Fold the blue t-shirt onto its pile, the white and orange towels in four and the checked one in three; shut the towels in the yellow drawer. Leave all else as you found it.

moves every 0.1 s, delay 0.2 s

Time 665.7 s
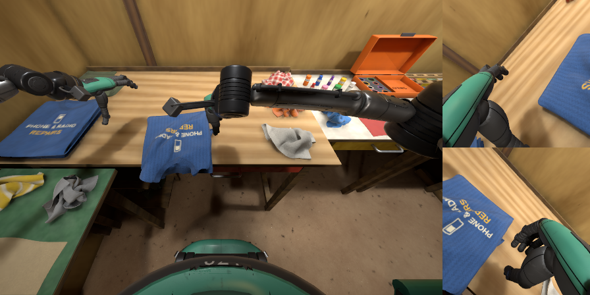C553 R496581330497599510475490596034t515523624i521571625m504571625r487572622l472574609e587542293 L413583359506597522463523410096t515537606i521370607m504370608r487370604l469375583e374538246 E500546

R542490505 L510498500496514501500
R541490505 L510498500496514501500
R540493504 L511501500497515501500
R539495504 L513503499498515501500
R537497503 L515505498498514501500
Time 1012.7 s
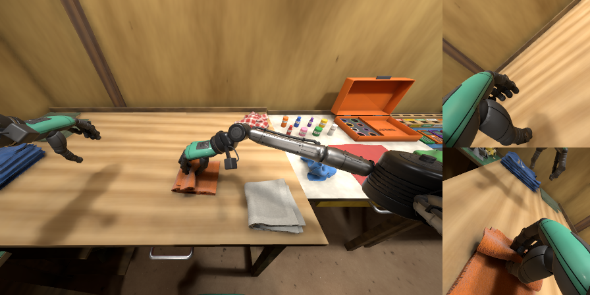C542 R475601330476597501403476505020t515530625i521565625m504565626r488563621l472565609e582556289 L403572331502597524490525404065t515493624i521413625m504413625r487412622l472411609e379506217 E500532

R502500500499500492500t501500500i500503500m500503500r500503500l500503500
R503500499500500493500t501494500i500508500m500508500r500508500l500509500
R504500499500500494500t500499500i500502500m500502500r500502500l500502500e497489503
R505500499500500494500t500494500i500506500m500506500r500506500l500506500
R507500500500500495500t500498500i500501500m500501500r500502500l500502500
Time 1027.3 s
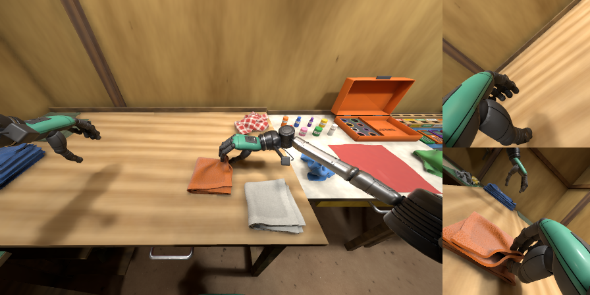C542 R504601344440580500420440500013t515533624i520561624m504561624r488560621l473561610e594571276 L403572331502597524490525404065t515493624i521413625m504413625r487412622l472411609e379506217 E500532

Rl500505500
hold
hold
R503499500t500499500i500501500m500501500r500501500l500502500
R506498500t500496500i500505500m500505500r500505500l500506500
R510496501
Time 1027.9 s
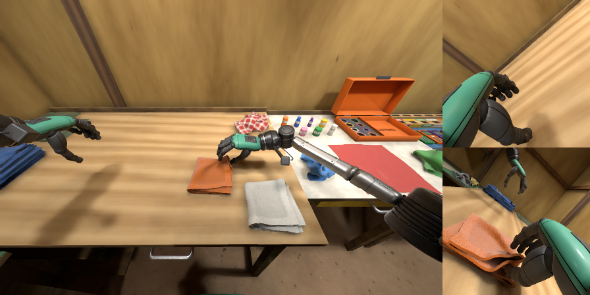C542 R503601344440580500420440500028t515525625i521568626m504568625r487569621l473570610e594570276 L403572331502597524490525404065t515493624i521413625m504413625r487412622l472411609e379506217 E500532

R513494501t500499500i500501500m500501500r500501500l500501500
R516491502500501500500t500495500i500504500m500504500r500504500l500504500
R517488502499503499500t500490500i500509500m500509500r500509500l500508500
R516486502499507498500t500488500i500512500m500512500r500512500l500511500
R514485502500510498500l500508499
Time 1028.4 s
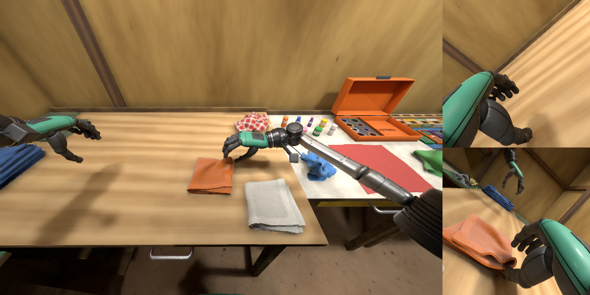C542 R510597345440580501420440501038t515520625i521573626m504574625r487574622l472576610e597569274 L403572331502597524490525404065t515493624i521413625m504413625r487412622l472411609e379506217 E500532

R513484502500511498500
R512483502499511497500e518485490
R512482503499511497500l500501500e517483491
R512482503500511497500
R511484503500510497500
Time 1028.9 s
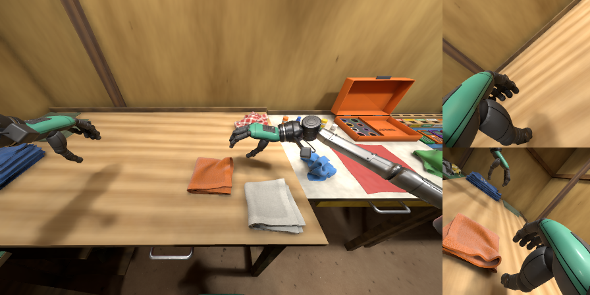C542 R518589346445583511419444517059t515510625i521584626m504584625r487585622l472586609e606563269 L403572331502597524490525404065t515493624i521413625m504413625r487412622l472411609e379506218 E500532

R509486502500509498500
R507489501500507499500
R505493501500504499500
R502496501500502499500
hold
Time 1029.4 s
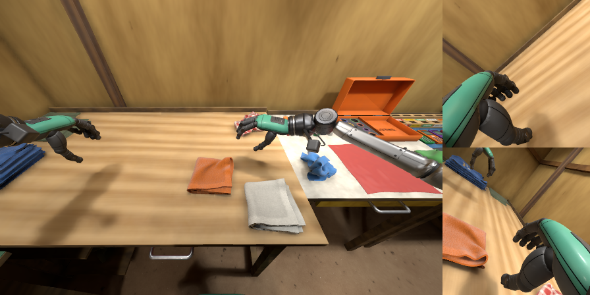C542 R523582348451585519421447530059t515509625i521584626m504584625r487585622l472587609e613557265 L403572331502597524490525404065t515493624i521413625m504413625r487412622l472411609e379506217 E500532

hold
R502500500500501500500t500497500i500503500m500503500r500503500
R505499501499504500500
R510497501499507500500
R514495502500510500500
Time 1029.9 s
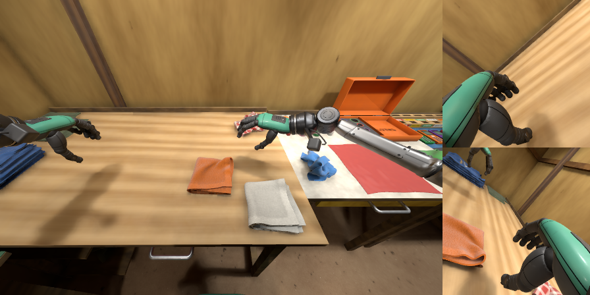C542 R524582348452585520421448532062t515508625i521585626m504585625r487586622l472587609e613556264 L403572331502597524490525404065t515493624i521413625m504413625r487412622l472411609e379506217 E500532

R517494502500513499500
R519494503499514499500
R519494503499514499500
R519495503499514499500
R519495503499514499500e508483489
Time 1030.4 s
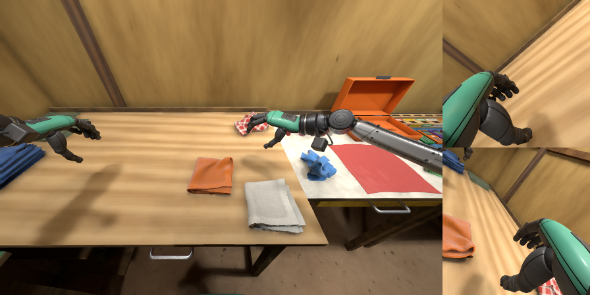C542 R532579350458586528429449549065t514507625i521587626m504587625r487587621l472587609e618551258 L403572331502597524490525404065t515493624i521413625m504413625r487412622l472411609e379506218 E500532

R519494503499515499500e507485489
R519493503499515500500e506489489
R519495503499514500500
R519494504499514499500
R518494504499514499500
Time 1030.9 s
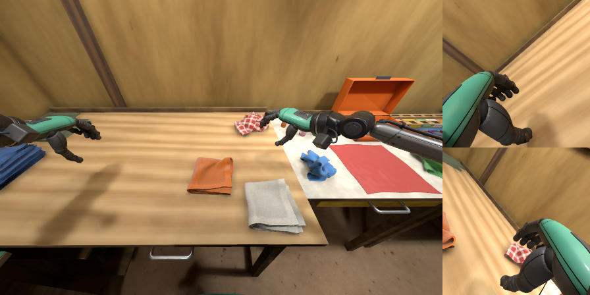C542 R543577352468587537444451567065t514507625i521587626m504587625r487587621l472587609e623544252 L403572331502597524490525404065t515493624i521413625m504413625r487412622l472411609e379506218 E500532

R518494504499515499500
R519495503499515499500
R519494504499515500500
R519494504499514500500
R519494504499514499500
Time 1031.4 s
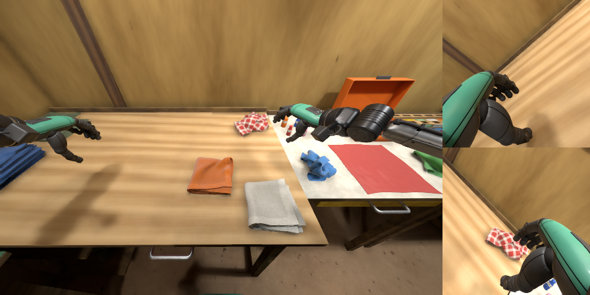C542 R553574354480588542463453580065t514507625i521587626m504587625r487587621l472587609e624542248 L403572331502597524490525404065t515493624i521413625m504413625r487412622l472411609e379506218 E500532

R519494504499515499500
R518494504499515499500
R518495503499514499500
R517495503499513499500
R515495503499511499500
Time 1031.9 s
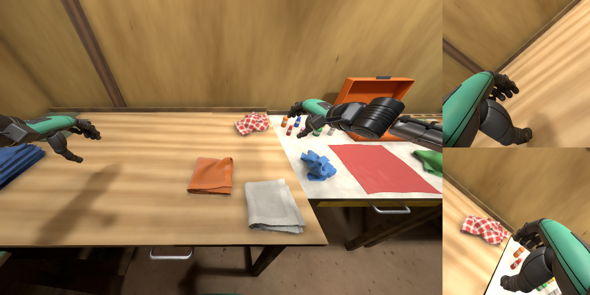C542 R564571357492589544486455588065t514507625i521587626m504587625r487587621l472587609e625542247 L403572331502597524490525404065t515493624i521413625m504413625r487412622l472411609e379506218 E500532

R510496502499508499500
R507498502500506500500
R503499501500503500500
hold
hold
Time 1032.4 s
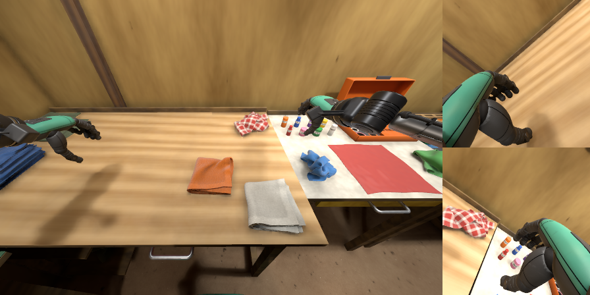C542 R570569358500590544500456590065t514507625i521587626m504587625r487587621l472587609e624542248 L403572331502597524490525404065t515493624i521413625m504413625r487412622l472411609e379506218 E500532

B501504500
B504514500
B508528500
B511541501
B514551501
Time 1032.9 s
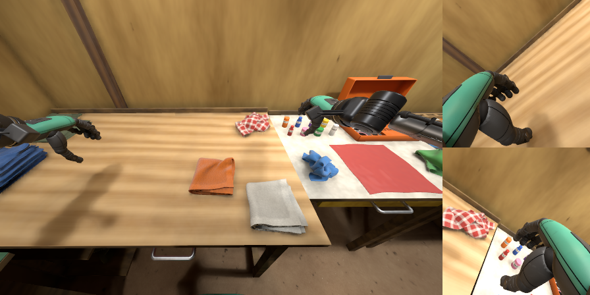C541 R570569358499590544500456590065t514507625i521587626m504587625r487587621l472587609e624542248 L402571331502597525490525404065t515493624i521413625m504413625r487412622l472411609e378506218 E500532

B516556501
B515555500
B513549500
B511539500
B508526501
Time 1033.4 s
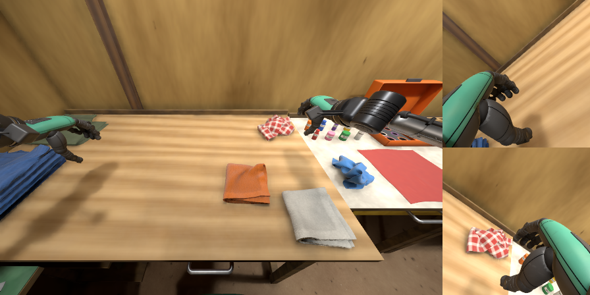C542 R570569358500590543500457590065t514507625i521587626m504587625r487587621l472587609e628542247 L403572331503597524490524403065t515493624i521413625m504413625r487412622l472411609e382506216 E500532

B503511501
hold
hold
hold
hold
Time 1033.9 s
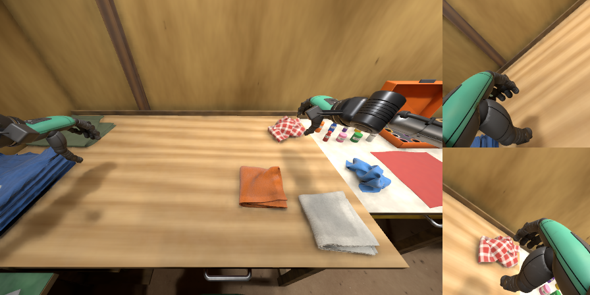C542 R570569358500590543500457590065t514507625i521587626m504587625r487587621l472587609e624542248 L403572331503597524490525404065t515493624i521413625m504413625r487412622l472411609e379506217 E500532

hold
hold
hold
hold
hold
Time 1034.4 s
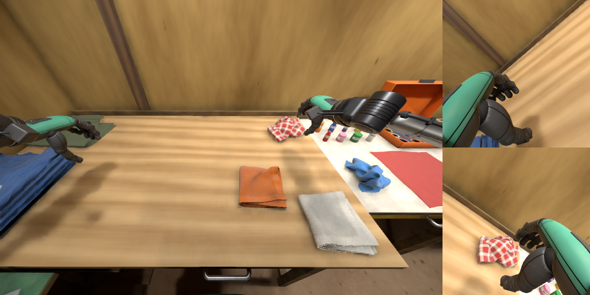C542 R570569358500590544500456590065t514507625i521587626m504587625r487587621l472587609e624542248 L403572331503597524490524404065t515493624i521413625m504413625r487412622l472411609e379506217 E500532

R500502502500499500500t501502500m500498500r500498500l500497500
R500505504500497500500t501507500i500494500m500492500r500492500l500492500
R501509507501495500500t500511500i500490500m500488500r500488500l500489500
R501513509502494500500t500511500i500490500m500488500r500488500l500495500
R502516511502492501500t500509500m500495500r500495500l500495500
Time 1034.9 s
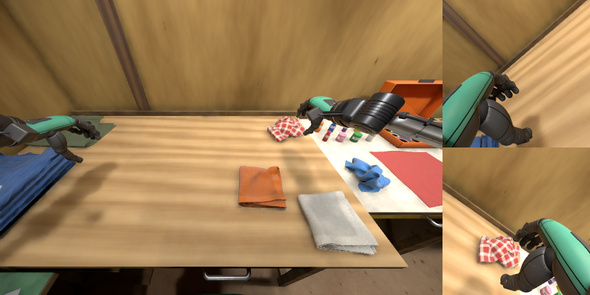C542 R570571359499590544497456590058t515510625i521584626m504582625r487583622l472581609e624542248 L403572331502597524490525404065t515493624i521413625m504413625r487412622l472411609e379506218 E500532

R502517513502491501500t500503500i500494500m500496500r500496500l500498500
R502518514502491500500t500503500
R501518514502491500500t500504499i500495499m500497499
R501518513501491501500t500501500i500499500m500499500
R502518513501491501500
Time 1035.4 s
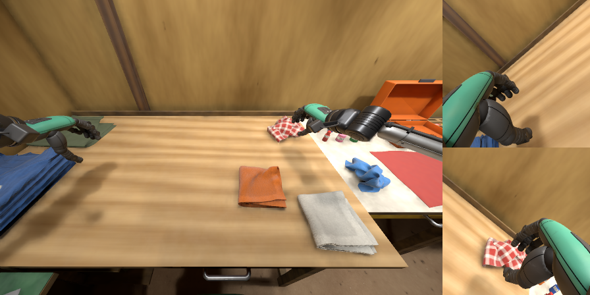C542 R571579366491588546484453587037t515520625i521573626m504573625r487573622l472575609e623545249 L403572331502597524490525404065t515493624i521413625m504413625r487412622l472411609e379506218 E500532

R502518513502491500500t500499500i500501500
R502518513502491500500
R501516512502491501500
R501514512502492501500
R502514511502493500500
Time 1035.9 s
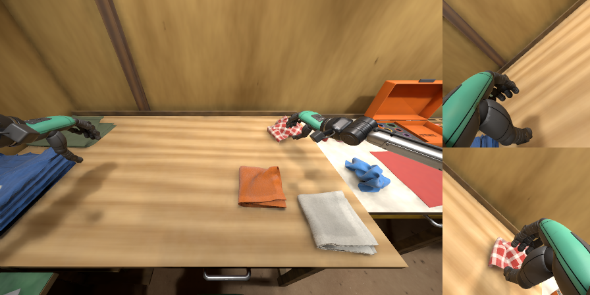C542 R571589373482587546470451582036t515521624i521572625m504572625r487573622l472575609e621547254 L403572331502597524490525404065t515493624i521413625m504413625r487412622l472411609e379506217 E500532

R502514510502493500500
R500515509501493500500t500502500i500497500m500497500r500497500l500497500
R499517509501495500500t500504500i500498500m500499500
R498518509t501511498i499495499m500497499l500497500
R498519508501499500500t500501500i500499500m500499500
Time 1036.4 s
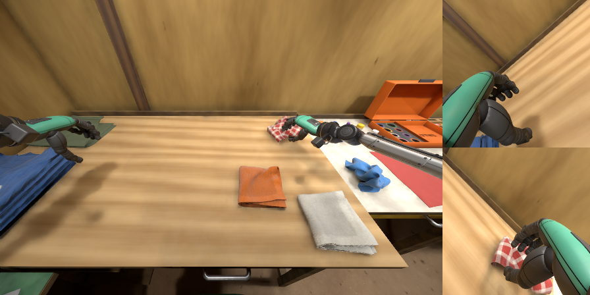C542 R571597379476586546460448576034t515522624i521571625m504571625r487571622l472574609e617551260 L403572331502597524490525404065t515493624i521413625m504413625r487412622l472411609e379506218 E500532

R498516506t500506499i500496500m500497500
R498512504t499496501i500501500m500500501
R498507502i500501500
R499503501m500501500
hold
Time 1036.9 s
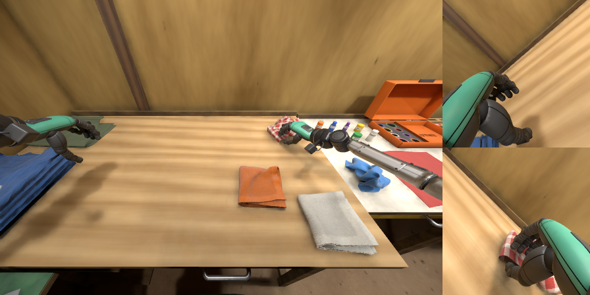C542 R570606383475585546459448575026t515528624i521568625m504568626r487570622l472572609e612560263 L403572331502597524490525404065t515493624i521413625m504413625r487412622l472411609e379506217 E500532

hold
Rt500498500
hold
R500501500
hold
Rt501498501
Rt501497501
hold
R499501500
R498501501501500501500
R497501503503500502500t501496501
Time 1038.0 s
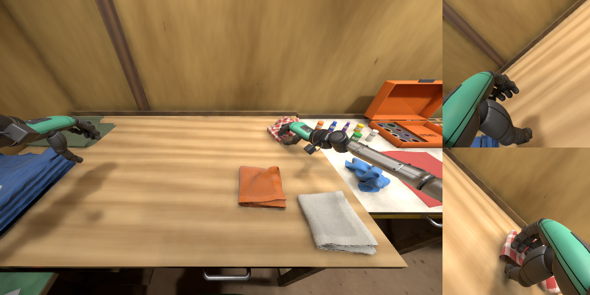C542 R570606383475585546460448575029t515525624i521569625m504569625r487570622l472572609e612560263 L403572331502597524490525404065t515493624i521413625m504413625r487412622l472411609e379506218 E500532

R497501504505500503500t500501500m500499500r500496500l500496500
R497502504506500503500t500506499i500498500m500498500r500494500l500494500
R498503504506500503500t501514497i500494499m500496499
R498503504505500502500t502522493i500488497m500494498l500497500
R499502504504500502500t502520493i500488497m500493498r500498500l500497500
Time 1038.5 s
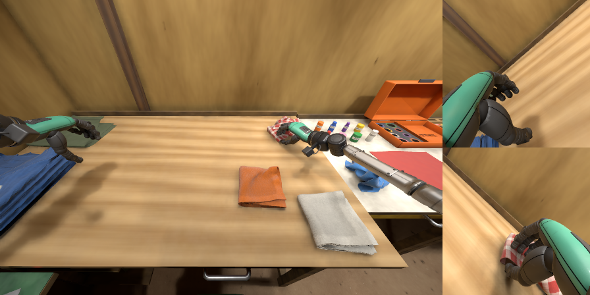C542 R569606384472581552462441571025t515528624i521568625m504568625r487565622l472568609e610566263 L403572331502597524490525404065t515493624i521413625m504413625r487412622l472411609e379506218 E500532

R499501503t503524489i499486495m500491497r500497500l500497500
Ri499489496m500493498r500497500l500497500
R501500500i499488496m500495498r500497500l500497500
R502501499t502517492i500487496m500495499r500497500l500497500
R501501498i500486495r500497500l500497500
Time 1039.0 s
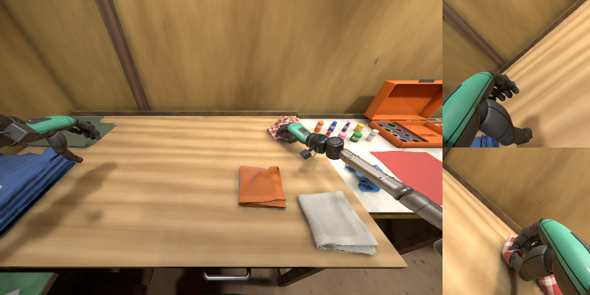C542 R568607386470578556463437568000t516546619i521560623m504558623r487561622l472563609e607571262 L403572331502597524490525404065t515493624i521413625m504413625r487412622l472411609e379506217 E500532

R501500497t502518491i499485495m500495499r500497500l500497500
R501500497t502518491i499484495m500494499r500497500l500497500
Ri499483494m500494498
Rt503520490i499483494m500494498r500498500l500498500
Ri498483493m501494497r500498500l500498500
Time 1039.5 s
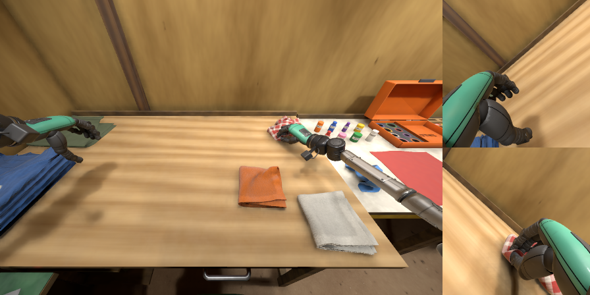C542 R569608385470577556463437568000t516547620i521560625m504556623r487557622l472558609e607572261 L403572331502597524490525404065t515493624i521413625m504413625r487412622l472411609e379506218 E500532

Rt504520490m501493498r500498500
R501500499t504520489i499482493r500498500l500498500
R501499499
Rt504521489i500481493m500492497r500498500
Rl501499500
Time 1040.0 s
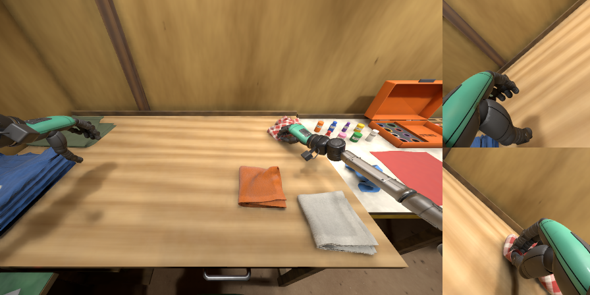C542 R569608385470578556463437568000t515548620i519559625m504556624r487554622l472556609e608572261 L403572331502597524490525404065t515493624i521413625m504413625r487412622l472411609e379506218 E500532

R500499500
Rt505522488i500480492r500499500l500498500
Rt505523488m501492496r500499500
hold
Rr500499500
R500499500m500491496
R499495499i500479491r500499500
R499490499t505523487l500499500
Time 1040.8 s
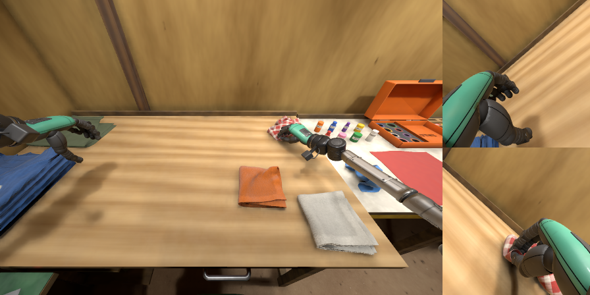C542 R569607385470578556463437568000t515548621i520559626m505555625r487551622l472553609e608572261 L403572331502597524490525404065t515493624i521413625m504413625r487412622l472411609e379506218 E500532

R498482499499500499500e510481502
R497475499m501491496e512474503
R496470498
R495468498499500500500t505524487
R495467498
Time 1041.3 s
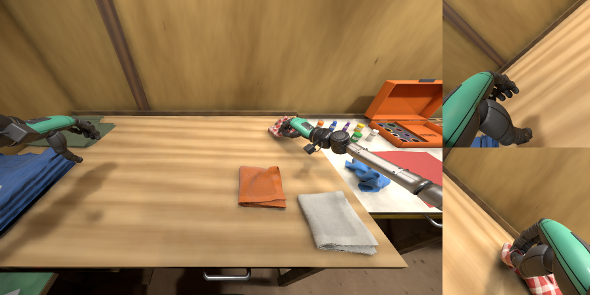C542 R568599384471578555463438569000t514548621i520559626m504555625r487551622l472552609e611565262 L403572331502597524490525404065t515493624i521413625m504413625r487412622l472411609e379506217 E500532

R496466498499500500500
R495467497
R493467497e505470502
R490468498
R489468498
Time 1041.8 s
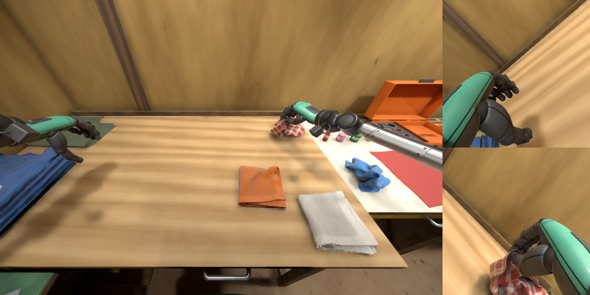C542 R565582383471579554462439570000t515548621i520559626m504555625r487551622l472552609e616550262 L403572331502597524490525404065t515493624i521413625m504413625r487412622l472411609e379506218 E500532

R487469498501500501500
R486468498502500501500
R486469497502500501500
R485469497
R485469497501500501500e498483501
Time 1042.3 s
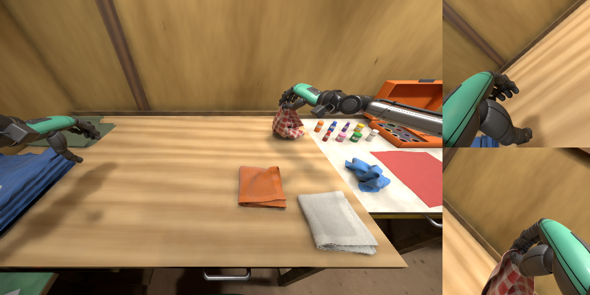C542 R558565382470578555463437568000t515548621i520559626m504555625r487551622l472552609e617536263 L403572331502597524490525404065t515493624i521413625m504413625r487412622l472411609e379506218 E500532

R486469498502500501500e498484500
R486469498
R486469497501500501500
R486470497501500502500
R486470498502500501500
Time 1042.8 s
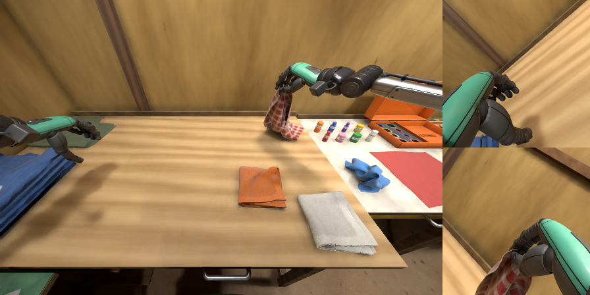C541 R551548381470576557463435567000t515548621i520559626m504555625r487551622l472552609e616528263 L403572331502597524490525404065t515493624i521413625m504413625r487412622l472411609e379506218 E500532

R486469498502500501500
R486469497
R485471496501500501500
R483472496502500501500
R480474496502500501500e493489505
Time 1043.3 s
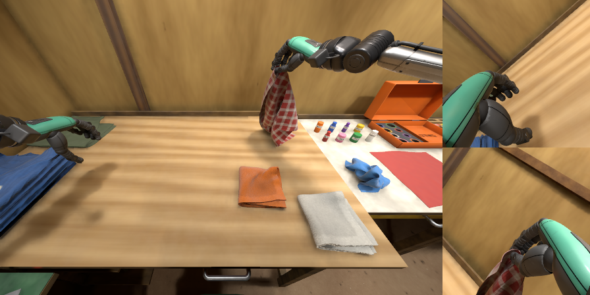C541 R543532380468574559465433565000t515548621i520559626m504555625r487551622l472552609e614525265 L403572331502597524490525404065t515493624i521413625m504413625r487412622l472411609e379506218 E500532

R478476495502499501500
R477477494502499501500
R476477494502499501500
R476478494502499501500
R475478494
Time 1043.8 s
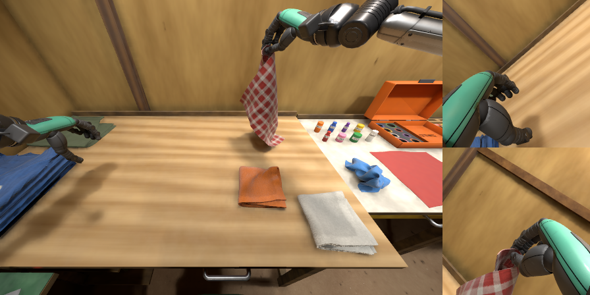C542 R532519377466571561465430563000t515548621i520559626m504555625r487551622l472552609e611520268 L403572331502597524490525404065t515493624i521413625m504413625r487412622l472411609e379506218 E500532

R475478493501499501500
R476478493502499501500
R476478494502499501500e489488505
R475478494502499501500
R475478494502499501500
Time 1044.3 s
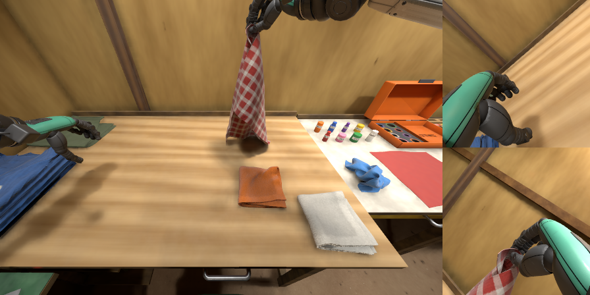C542 R519508374464569563465428560000t515548621i520559626m504555625r487551622l472552609e605515272 L403572331502597524490525404065t515493624i521413625m504413625r487412622l472411609e379506218 E500532

R475478493502499501500
R476479493
R475480492502499501500
R474484491
R473488490501499501500e486491505
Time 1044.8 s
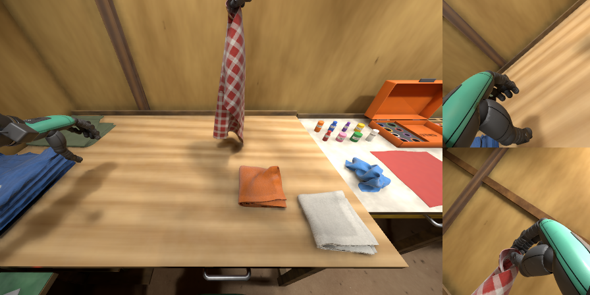C542 R505496370462567564465426557000t515548621i520559626m504555625r487551622l472552609e597509276 L403571331502597524490525404065t515493624i521413625m504413625r487412622l472411609e379506217 E500532

R472491488501499501500e486490504
R471493486502499501500
R470495486
R469495486501499501500
R470496486501498501500
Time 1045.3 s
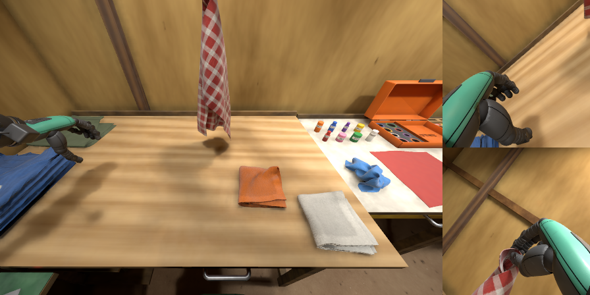C542 R490491364460565565466424555000t515548621i520559626m504555625r487551622l472552609e590505279 L403572331502597524490525404065t515493624i521413625m504413625r487412622l472411609e379506218 E500532

R470496486e483493504
R470496486501499500500e482491503
R471496486502499500500e481493504
R473495487501499501500e482495504
R476497489501499501500e484496503
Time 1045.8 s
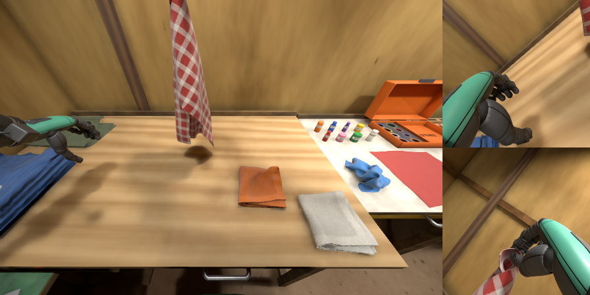C542 R474489357458563565465423553000t515548621i520559626m504555625r487551622l472552609e580502282 L403572331502597524490525404065t515493624i521413625m504413625r487412622l472411609e379506218 E500532

R483497492
R489498494
hold
hold
hold
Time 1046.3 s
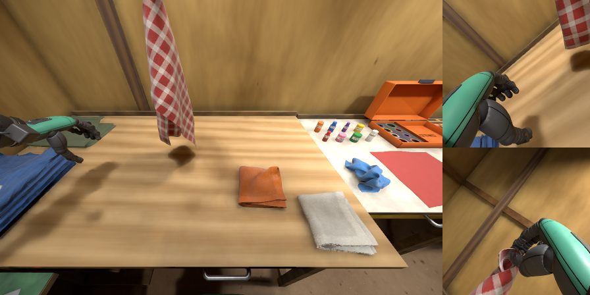C542 R464487352457562565465422551000t515548621i520559626m504555625r487551622l472552609e573499283 L403572331502597524490525404065t515493624i521413625m504413625r487412622l472411609e379506218 E500532

R500500500
hold
hold
hold
hold
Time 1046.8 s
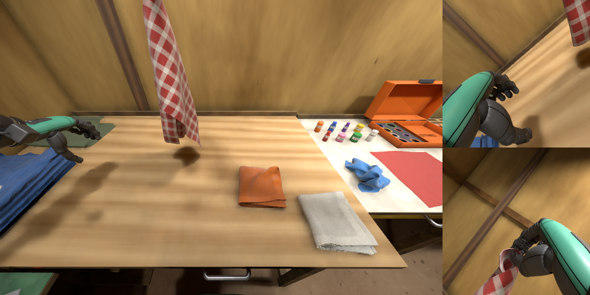C542 R464487352456562565465422552000t515548621i520559626m504555625r487551622l472552609e573499283 L403572331502597524490525404065t515493624i521413625m504413625r487412622l472411609e379506218 E500532

hold
hold
hold
hold
hold
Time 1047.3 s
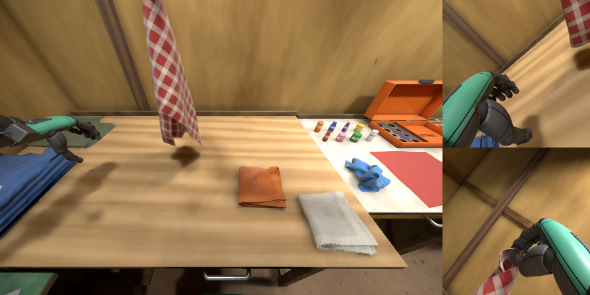C542 R464487352456562565465422552000t515548621i520559626m504555625r487551622l472552609e573499283 L403572331502597524490525404065t515493624i521413625m504413625r487412622l472411609e379506218 E500532

hold
hold
hold
hold
hold
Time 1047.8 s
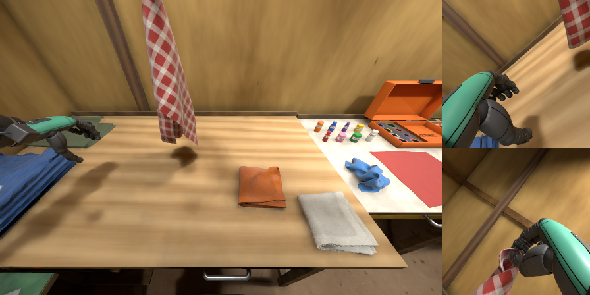C542 R464487352456562565465422552000t515548621i520559626m504555625r487551622l472552609e573499283 L403572331502597524490525404065t515493624i521413625m504413625r487412622l472411609e379506218 E500532

hold
hold
hold
hold
hold
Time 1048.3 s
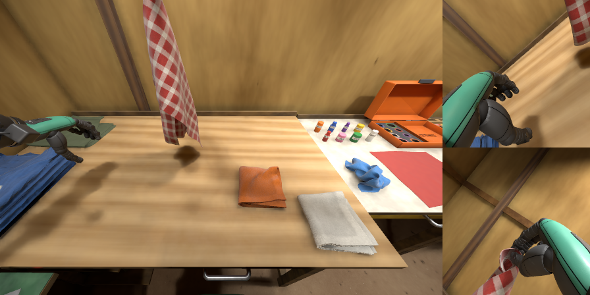C542 R464487352456562565465422552000t515548621i520559626m504555625r487551622l472552609e573499283 L403572331502597524490525404065t515493624i521413625m504413625r487412622l472411609e379506218 E500532

hold
hold
hold
hold
hold
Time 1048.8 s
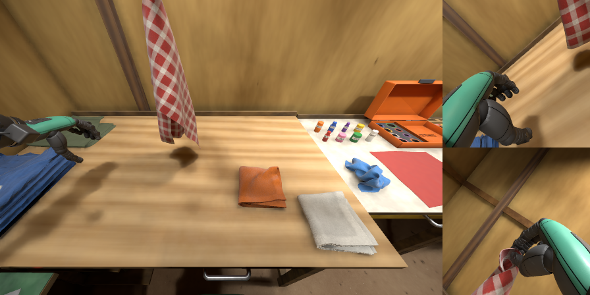C542 R464487352456562565465422552000t515548621i520559626m504555625r487551622l472552609e573499283 L403572331502597524490525404065t515493624i521413625m504413625r487412622l472411609e379506218 E500532

hold
hold
hold
hold
hold
